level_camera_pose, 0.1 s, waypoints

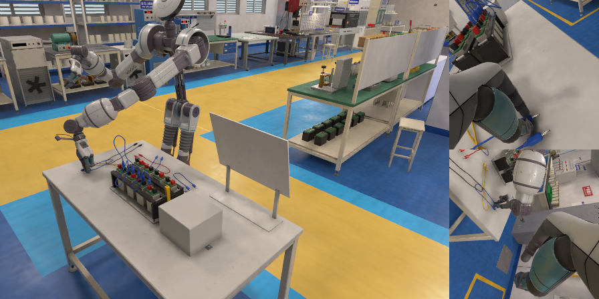R -983 535 1957, -53 76 -37, 57 0 -82, 10, tips 21 37 153, 23 80 155, 9 54 93. L -744 899 1527, 1 100 -2, -78 2 62, 0, tips 20 -42 153, 25 -69 155, 9 -55 81. Base. Camera 920, 1 44 90, 100 -3 0
R254634739447576463557500418010t500500500i500500500m500500500 L314725632501600498422502562000t500500500i500500500m500500500 B500500500

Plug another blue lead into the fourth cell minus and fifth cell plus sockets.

R254634739447576463557500418017t500495500i499505500 L315722632502600498422503562000t502486496i502511496m500499497
